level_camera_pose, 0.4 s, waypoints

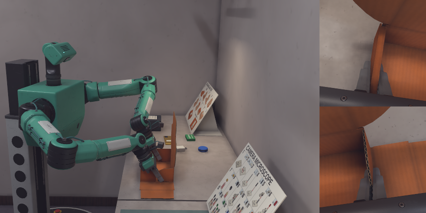R 20 738 1506, 55 84 1, 3 -1 -100, 2. L 11 727 1730, 50 87 1, 3 -1 -100, 9. Base. Camera 757, 1 26 97, 100 -2 0
R505684626555584501503499400002 L503682683550587501503499400009 B500500500

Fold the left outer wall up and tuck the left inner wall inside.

R505687626555584500504497400001 L503684682550587499502498400008
